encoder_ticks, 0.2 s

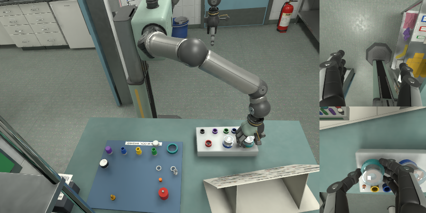R joints -55 131 16 79 -46 32 -73, 535 -535 78, -1 4 -100, -99 -17 1, 49, tips 0 -34 144, 23 23 147, 0 33 147, -23 23 147. L joints 130 39 -110 135 -73 26 -86, 380 155 236, 0 0 -100, 0 -100 0, 126, tips 0 76 145, 23 -74 147, 0 -74 147, -23 -74 147. Torso joints 768. Base. Camera 313 -1157 945, -19 68 -71, 98 14 -12
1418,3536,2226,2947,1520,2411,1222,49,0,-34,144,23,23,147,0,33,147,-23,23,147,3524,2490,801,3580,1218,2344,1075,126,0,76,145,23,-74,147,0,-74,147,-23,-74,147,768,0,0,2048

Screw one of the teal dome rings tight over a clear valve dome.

1386,3509,2306,2923,1446,2387,1477,34,0,-12,139,23,11,143,0,18,144,-23,10,143,3523,2490,801,3580,1219,2342,1075,126,0,76,145,23,-74,147,0,-74,147,-23,-74,147,769,0,0,2048
